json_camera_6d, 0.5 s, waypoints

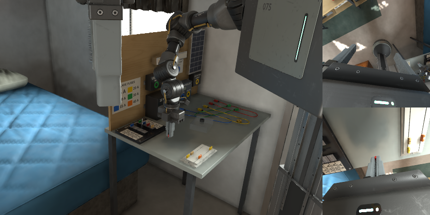R 38 116 1217, -4 92 39, 78 27 -56, 4. L -61 -37 295, -5 92 39, -25 -38 89, 110. Base. Camera 1453, 5 -92 -38
{"right": {"position": [0.038, 0.116, 1.217], "rotation": [0.623, -0.279, 0.731, 0.782, 0.269, -0.563], "gripper": 0.004}, "left": {"position": [-0.061, -0.037, 0.295], "rotation": [-0.966, 0.058, -0.251, -0.254, -0.383, 0.888], "gripper": 0.110}, "base": [0.000, 0.000, 0.000]}

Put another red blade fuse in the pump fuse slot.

{"right": {"position": [-0.101, 0.059, 1.338], "rotation": [0.623, -0.279, 0.731, 0.781, 0.272, -0.562], "gripper": 0.000}, "left": {"position": [-0.061, -0.037, 0.295], "rotation": [-0.966, 0.058, -0.251, -0.254, -0.383, 0.888], "gripper": 0.110}, "base": [0.000, 0.000, 0.000]}
